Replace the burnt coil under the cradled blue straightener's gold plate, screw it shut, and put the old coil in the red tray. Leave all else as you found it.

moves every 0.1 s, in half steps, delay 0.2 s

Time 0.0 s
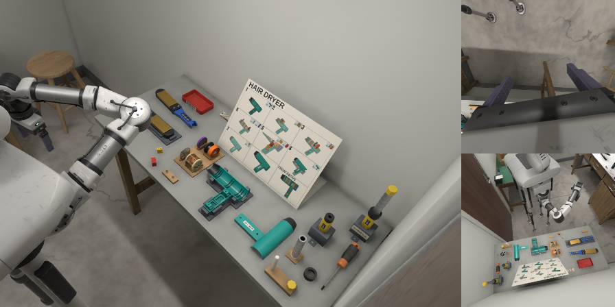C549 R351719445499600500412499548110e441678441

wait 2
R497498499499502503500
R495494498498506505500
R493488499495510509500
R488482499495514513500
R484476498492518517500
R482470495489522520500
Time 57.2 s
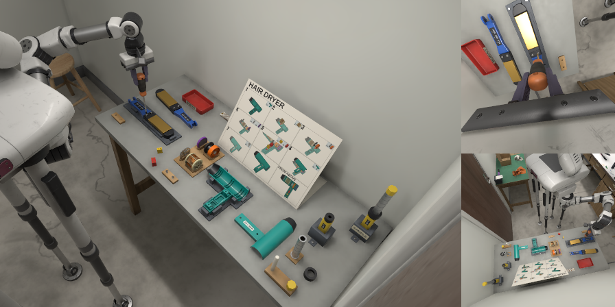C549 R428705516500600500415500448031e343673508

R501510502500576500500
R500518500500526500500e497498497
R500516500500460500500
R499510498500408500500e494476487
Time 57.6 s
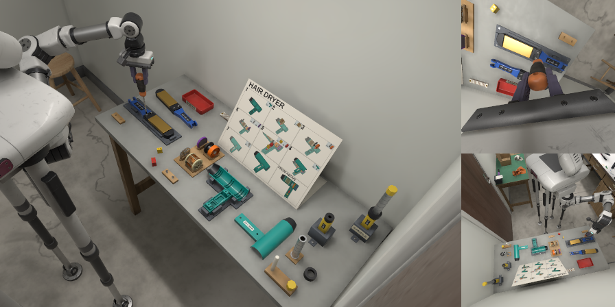C549 R428706517500600500402500519031e342672508

R500510500498380501500
R500510500498374501500e494468483
R500510500498374501500e497480488
R502510499499374503500e499496498
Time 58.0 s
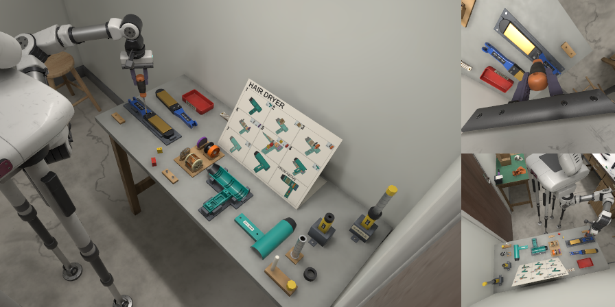C549 R428706516500600500404500472031e341668506

R500510500498374501500e499496498
R500510500498372501500e499504503
R500510500500372500500e499508503
R502510499498374501500e501504502
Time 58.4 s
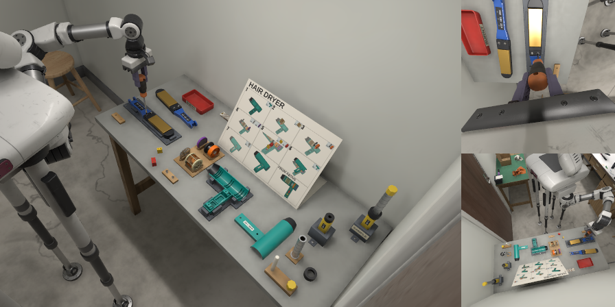C549 R428706517500600500457500409031e341665504

R500510500498374501500e501504502
R500510500500374500500e499504503
R500510500500374500500e502506504
R500510500498372501500e499506503
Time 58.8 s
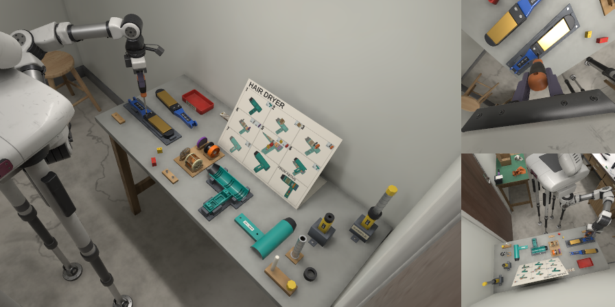C549 R428706517500600500540500409031e341665504

R501510502498372501500e499498498
R500510500498374501500e498502501
R500510500498374501500e499506503
R498510501500374500500e499506503
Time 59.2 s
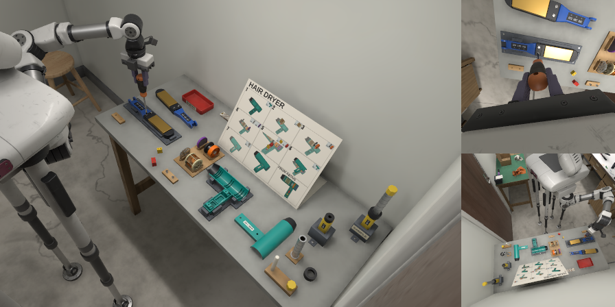C549 R428706517500600500596500471031e341665504

R498510501498372501500e499506503
R498510501498372501500e497494497
R500510500498372501500e498484490
R500510500500382500500e497474484
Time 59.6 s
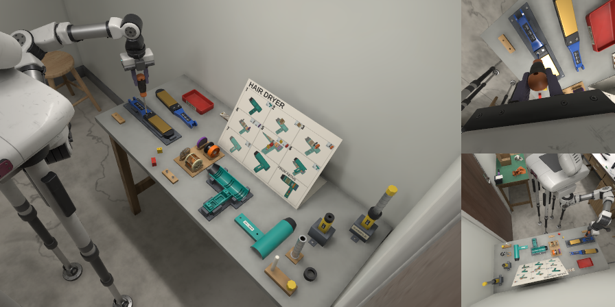C549 R428706517500600500585500553031e341665504

R500510500500422500500
R498510501500464500500
hold
hold
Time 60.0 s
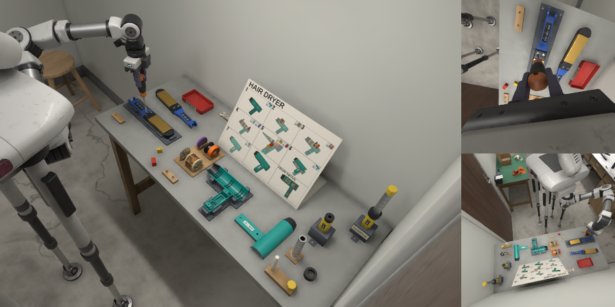C549 R428706517500600501527499596031e340661501

hold
R500500500
R500490500498508501500
R500488500498546501500
R502492499500590500500
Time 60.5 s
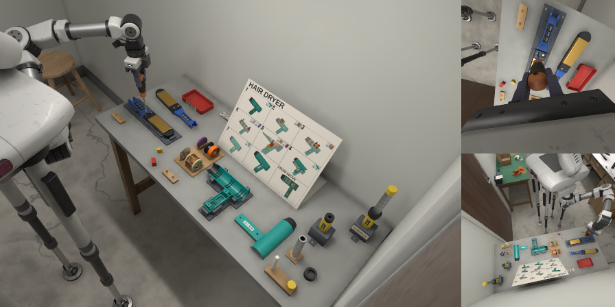C549 R428706517500600500523499597031e340660501

R503498501500618500500e509558535
R501500502501624502500
R500500500500624500500
R501500497500624500500e505522511
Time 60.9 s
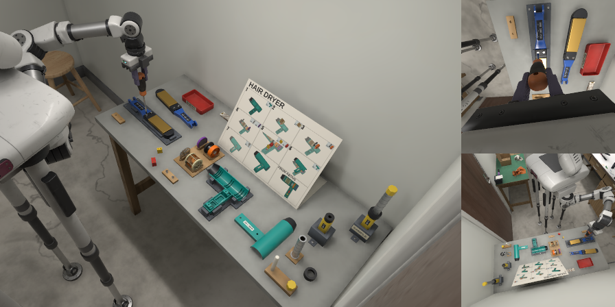C549 R428705517500600500568500574031e341666505

R501500497500626500500e501504502
R499500498500626500500e500498500
R500500500500624500500e497498499
R500500500500624500500e501504502
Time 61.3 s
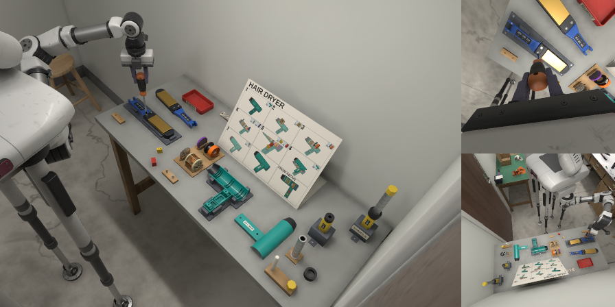C549 R428705517500600500600500497031e343672508

R500500500500624500500e499498498
R499500498500626500500e498504501
R497500499500624500500e497500499
R499500498500624500500e497498499
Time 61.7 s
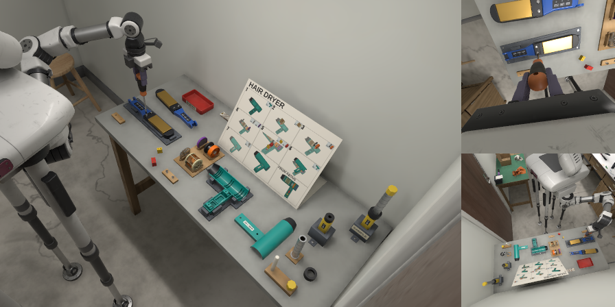C549 R428705516500600500563500422031e343673508

R500500500500624500500e501502502
R500500500500626500500e499498498
R498500501500626500500e501506502
R498498501501624502500e499498498
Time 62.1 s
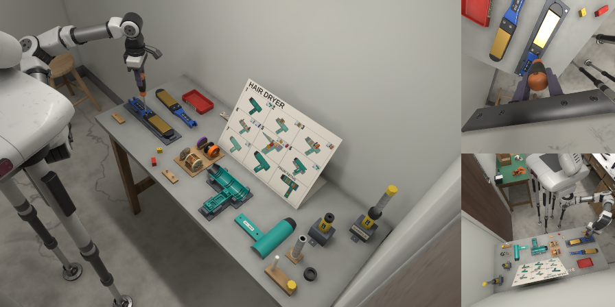C549 R428705516500600500483500401031e343673508

R500498500500624500500e500498500
R501500502500624500500e500498500
R499500503500626500500e497494497
R498502501500618500500e501506502
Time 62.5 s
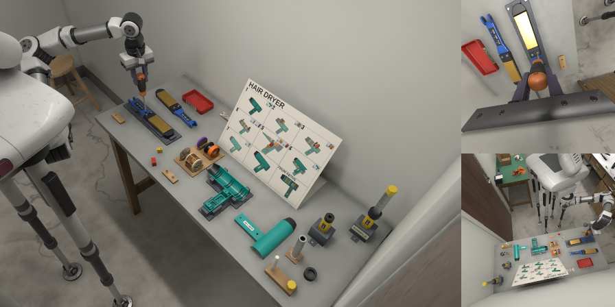C549 R428705516500600500414500448031e343673508

R500510500501578502500
R500518500500526500500
R500516500500458500500
R499510498500408500500
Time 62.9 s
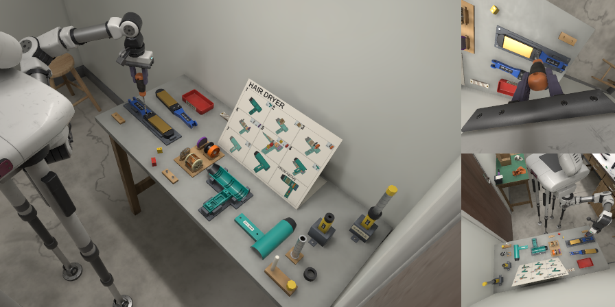C549 R428705517500600500402500521031e343674509

R502510499500380500500e492464482
R502510499498374501500
R500510500498372501500e495472485
R500510500498372501500e495482489
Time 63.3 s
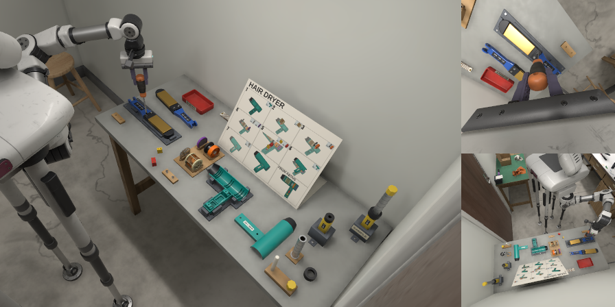C549 R428706516500600501404500473031e341670506

R500510500500372500500e499498498
R500510500498372501500e498494496
R500510500498372501500e498502501
R500510500500372500500e500508504
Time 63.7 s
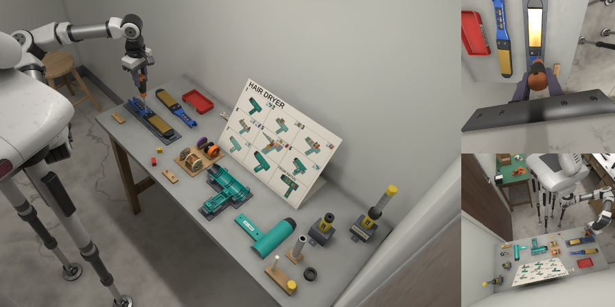C549 R428706516500600500457500410031e341665504

R502510499500372500500e501502502
R500510500498372501500e501504502
R501510502498374501500e502506504
R501510502498374501500e499504503
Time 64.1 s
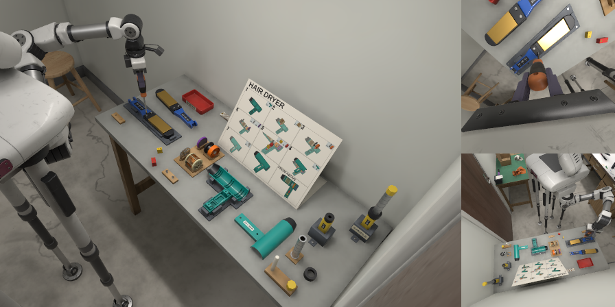C549 R428706516500600501541500409031e341665504

R500510500498372501500e499504503
R500510500500372500500e498504501
R500510500500372500500e498504501
R499510503497372499500e499506503
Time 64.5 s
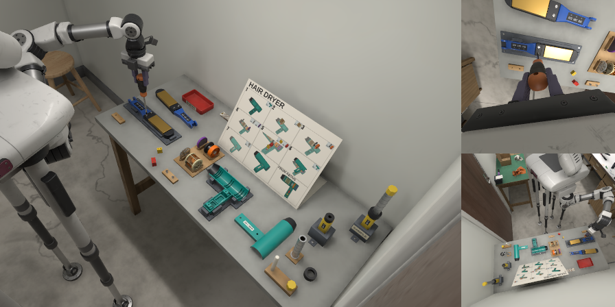C549 R428706517500600500596500471031e341665504

R498510501499372498500e497498497
R498510501500372500500e498492495
R500510500500372500500e499488492
R501510502498380501500e498494496
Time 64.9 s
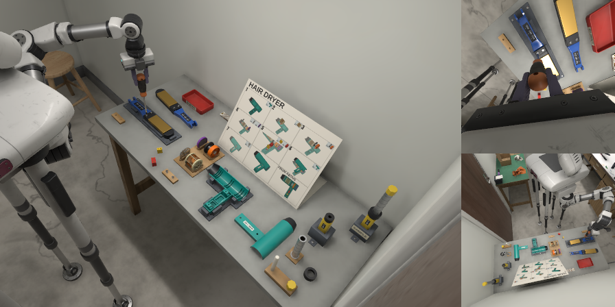C549 R428706517500600500584499554031e341665504

R498510501498420501500e499498498
Re497500499
hold
R500510500
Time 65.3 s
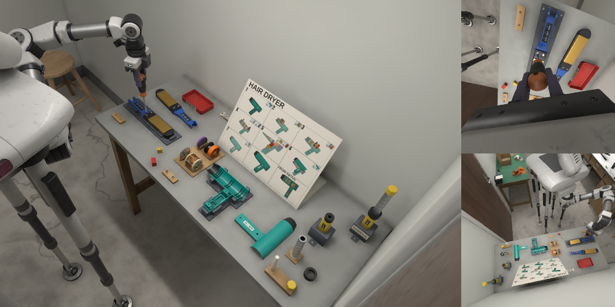C549 R428706517500600500525500597031e341663503

hold
R500504500
R498494501
R500488500500524500500
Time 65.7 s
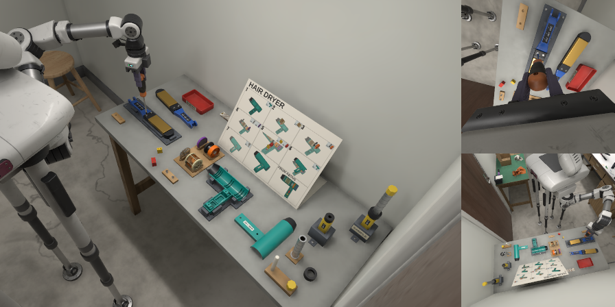C549 R428706517500600501522500597031e341662502

R500490500500568500500
R502496499500606500500
R502500499498622501500e513558534
R500500500500626500500
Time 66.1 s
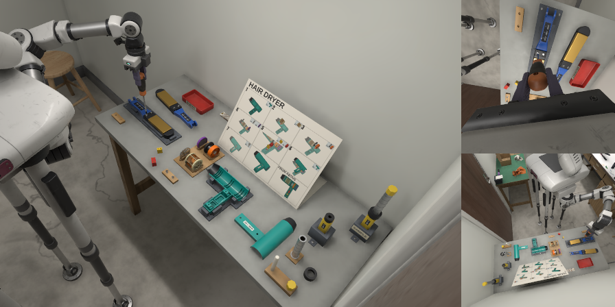C549 R428705517500600500541500591031e341664503

R500500500500624500500e507528515
R499500498501624502500e500500500
R501498497501624502500e501492497
R501500497500626500500e498492496
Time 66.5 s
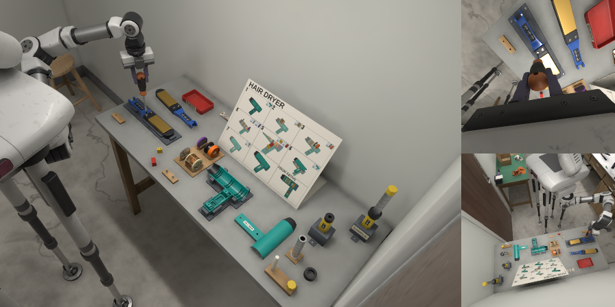C549 R428705517500600500595500530031e343674509

R500500500500624500500e495498498
R497500499500624500500e497500499
R499500498500624500500e497500499
R499500498500626500500e501504502
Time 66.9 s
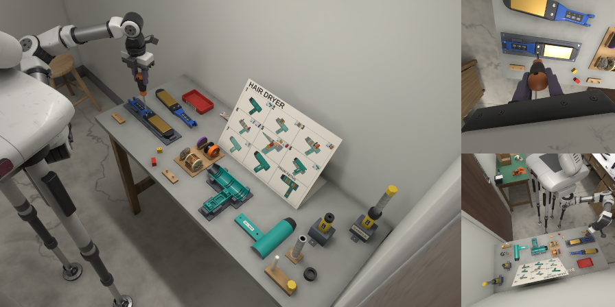C549 R428705516500600500585500448031e343672508

R500500500500626500500e499498498
R498500501498626501500e500502500
R498500501498624501500e499498498
R498498501500624500500e498502501
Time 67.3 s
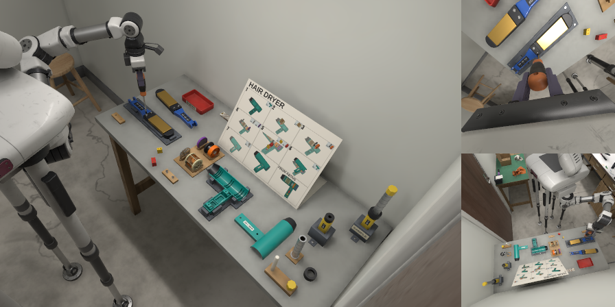C549 R428705516500600500516500401031e343673508

R498500501500624500500e498502501
R498500501500624500500e499496498
R500500500500626500500e501504502
R500498500500626500500e500500500
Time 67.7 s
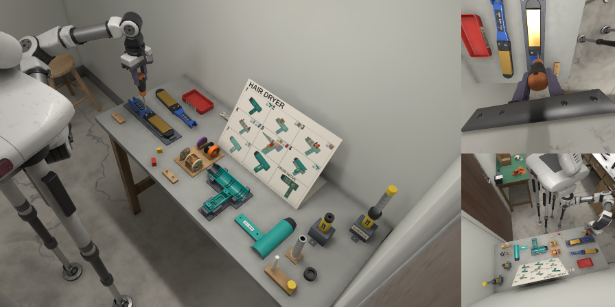C549 R428705516500600500436500423031e342673508

R500500500500626500500e501502502
R499506503501598502500e496492495
R501516502500554500500
R500518500500492500500
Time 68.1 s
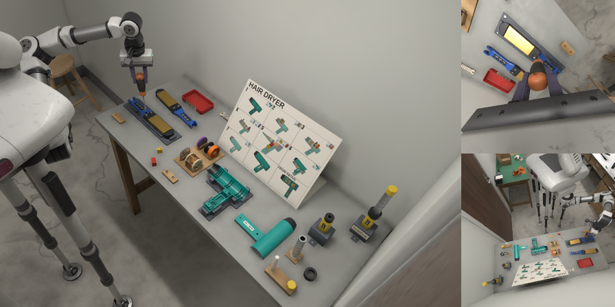C549 R428705516500600500400500498031e342673508

R499512498500434500500
R499510498501396502500
R500510500499382503500
R500510500498378501500e495474485
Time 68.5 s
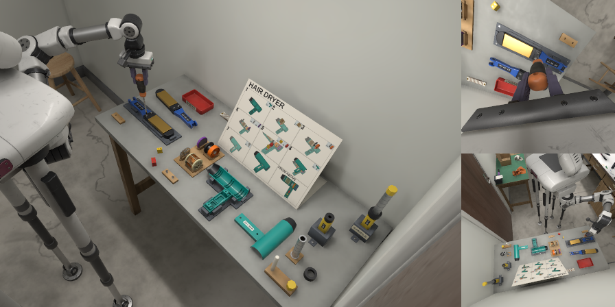C549 R428706517501600500400501503031e341671507

R499510498498378501500e497488493
R501510497498380501500e501504502
R502510499498380501500e500500500
R500510500498378501500e502506504
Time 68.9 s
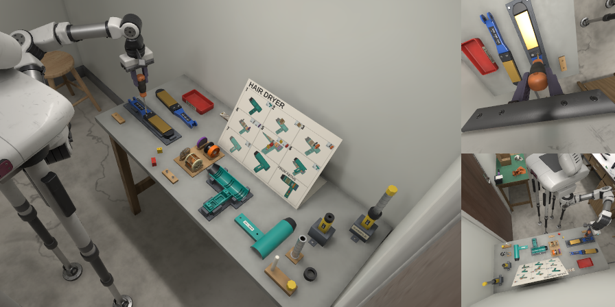C549 R428706516500600500428501430031e340665504

R500510500498378501500e499504503
R500510500498378501500e501502502
R502510499498378501500e502504504
R502510499498378501500e501502502
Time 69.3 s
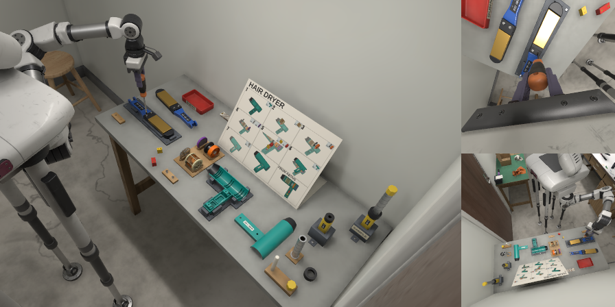C549 R428706516500600500502500400031e341665504

R500510500498380501500e502506504
R500510500498380501500e501504502
R500510500498378501500e501502502
R500510500498378501500e502506504
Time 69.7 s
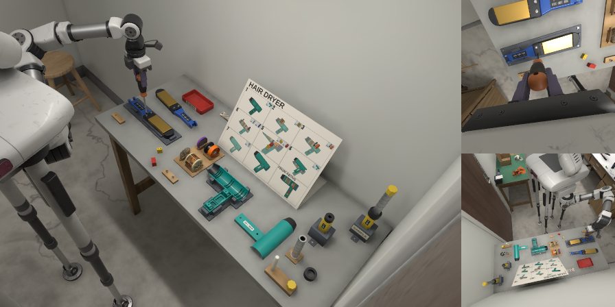C549 R428706516500600501574500433031e341664504

R501510502500378500500e498502501
R501510502500380500500e499506503
R501510502498378501500e498502501
R499510503498402501500e499514507
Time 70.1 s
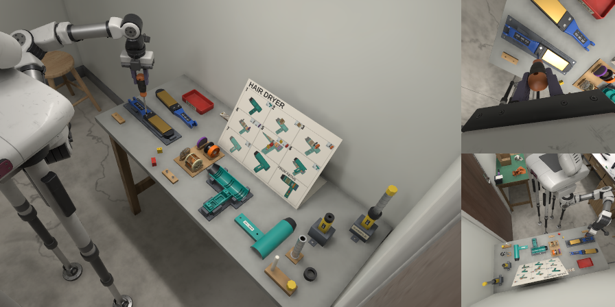C549 R428706516500600501600500508031e341665504

R498510501498446501500e499514507
hold
hold
R500510500
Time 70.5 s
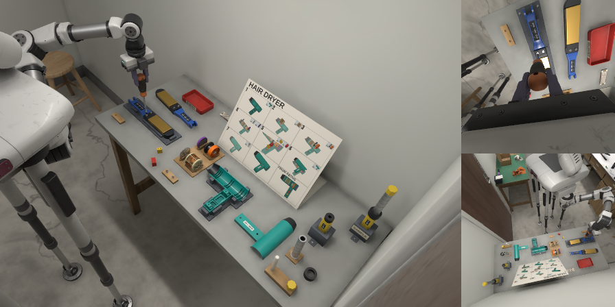C549 R428706517500600500576500565031e341666504

R500508500
R500498500
R500488500500502500500
R500482500500514500500
R500482500500532500500
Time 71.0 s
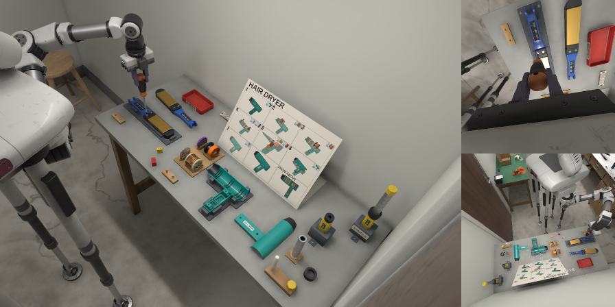C549 R428706517500600500575500566031e341666504

R500482500500560500500
R501482502500586500500
R503482501500602500500
R503488503501610502500e515518513
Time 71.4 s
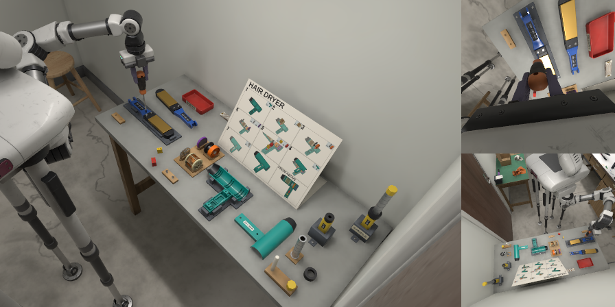C549 R428703517500600500588500548031e342667505

R504492505501612502500e510508507
R504494505500614500500e504496500
R506496504500614500500e505500502
R504496505500612500500e503498501
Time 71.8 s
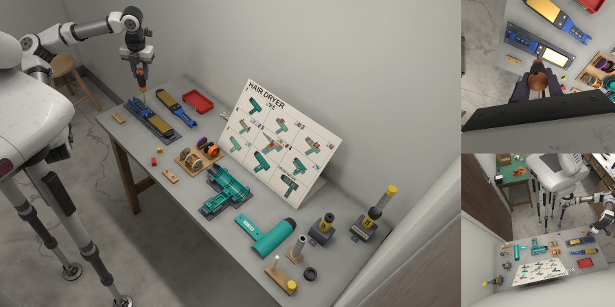C549 R429700518500600500597500477031e345671508

R504496505500612500500e504494498
R504496505500612500500e504498500
R504496505500614500500e504498500
R504496505500614500500e506504504
